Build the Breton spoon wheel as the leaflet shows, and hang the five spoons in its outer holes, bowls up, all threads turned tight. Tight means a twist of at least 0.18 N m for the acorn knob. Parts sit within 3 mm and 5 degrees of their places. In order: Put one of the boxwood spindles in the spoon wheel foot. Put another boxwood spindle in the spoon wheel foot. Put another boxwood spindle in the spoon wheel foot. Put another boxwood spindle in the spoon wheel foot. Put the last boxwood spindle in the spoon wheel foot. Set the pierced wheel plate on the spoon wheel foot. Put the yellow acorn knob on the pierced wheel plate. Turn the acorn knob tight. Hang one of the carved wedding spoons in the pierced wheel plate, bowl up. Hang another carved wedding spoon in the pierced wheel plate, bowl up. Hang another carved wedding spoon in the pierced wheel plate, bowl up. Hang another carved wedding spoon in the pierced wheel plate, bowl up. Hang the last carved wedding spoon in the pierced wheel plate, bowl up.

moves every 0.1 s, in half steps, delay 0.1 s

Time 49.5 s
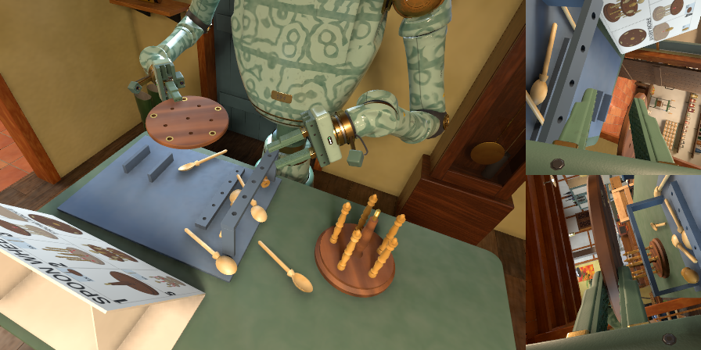C544 R453598413552505414500600506012e445585528 L508597367408536487462408509034e614603416

R534466496493480497500 L476478594512516535500e508504561
R529472498493484497500 L477476596510516534500e506502562
R520480499494488498500 L480476595510516534500e503502559
R513486499496492499500 L484478580509514527500e501500548
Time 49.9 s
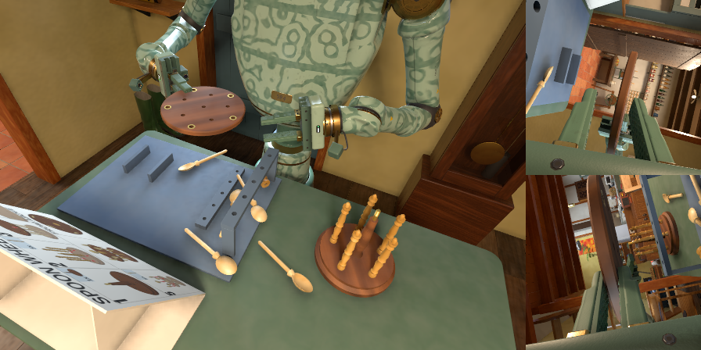C544 R460591412563501422500600501012e441585525 L504592386401513500487401504034e615603429

L489484556507510520500e498500532
L494492532504506512500e498500516
R500498500498500499500 L498498512e500500506
Le498500499
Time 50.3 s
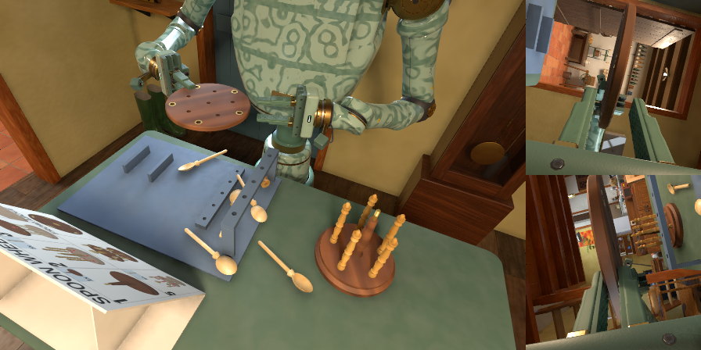C544 R461590412564500424500600500012e441585525 L501590397400500506500400500034e615603433

hold
hold
L502498501500500500510
hold
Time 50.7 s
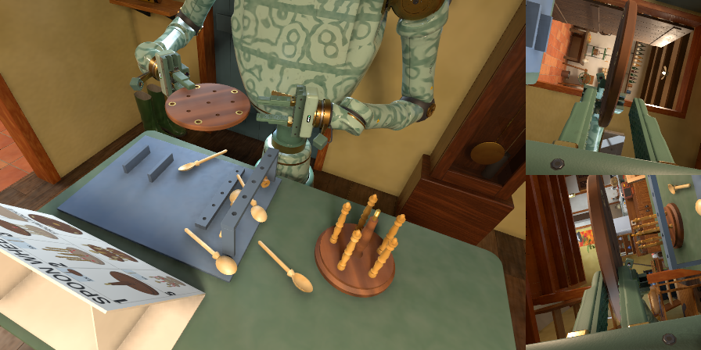C544 R461590412565500424500600500012e441585525 L501590396400500506500400500038e615603433

L500500500
hold
L496500500
L487498501
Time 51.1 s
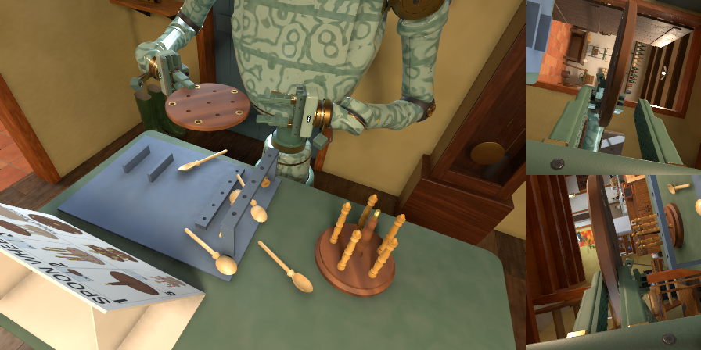C544 R461590412565500424500600500012e441585525 L501590396400500506500400500044e615604433

L470498501500502500500
L454500502499502502500
L452500503
L463500501
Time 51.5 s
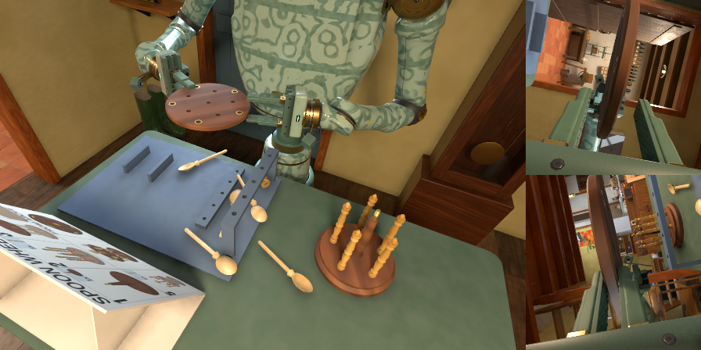C544 R461590412565500424500600500012e441585525 L493590397400499507501400500044e607607431

L478500500
hold
hold
hold
hold
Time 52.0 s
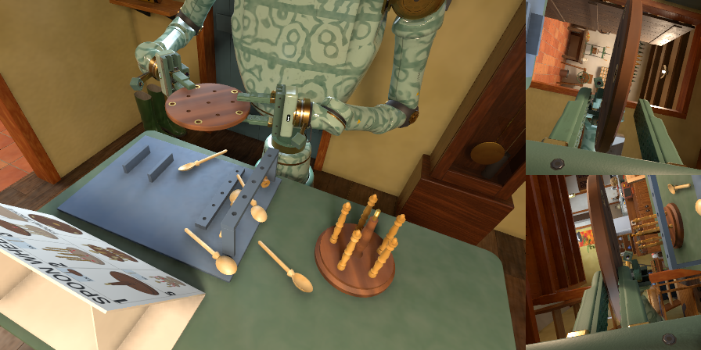C544 R461590412565500424500600500012e441585525 L490590397400499507501400500044e604607431

L499498502500500500460
L500498500500500500460
L502500501500500500460
L502500501
hold
L500500500500500500486
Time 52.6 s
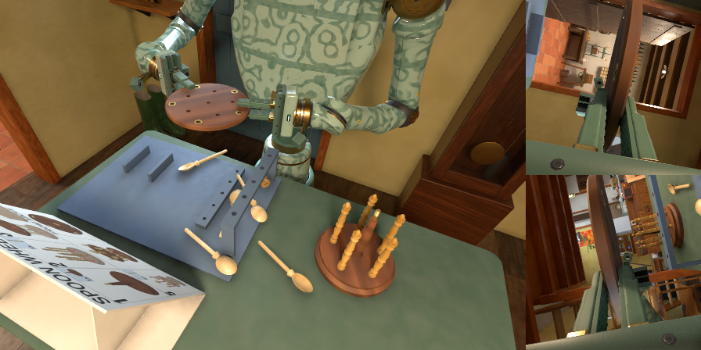C544 R461590412565500424500600500012e441585525 L490590397400499507501400500012e604607431

L500500500
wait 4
R500500500498500499532
hold
hold
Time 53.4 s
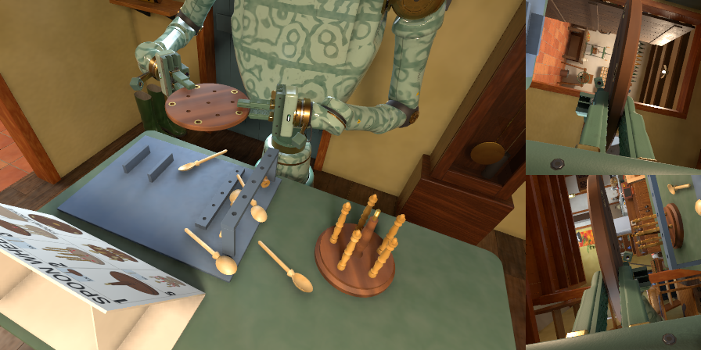C544 R461590412564499424500600499041e441586525 L490590397400500507500400500012e604607431

hold
R499498504
R491498512
R484498519 L510498495e506498507
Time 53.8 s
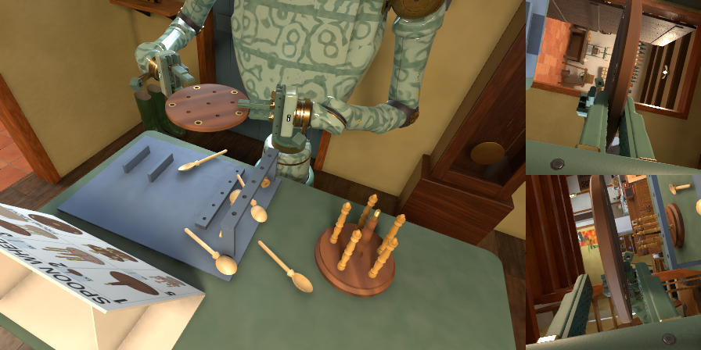C544 R460590413564499424501600499044e441585525 L490590397400500507500400500012e604607431

R476500527 L530498490501496503500
R470496533 L548498471503486503500
R464490537 L560496446505474504500
R456482535 L564496429506466502500e530486539
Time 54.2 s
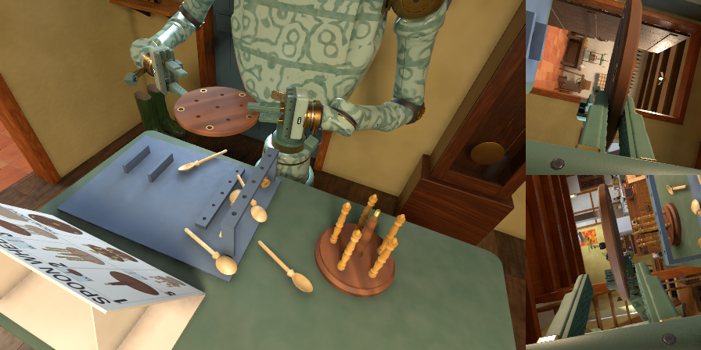C544 R454589419564499423500600499044e442581530 L499590391400498497502400498012e611605434

R450474530 L567496423506462502500e520488547
R458476520 L566498425504460501500
R480486507 L567498427502460501500
L570500426502462501500e502490539
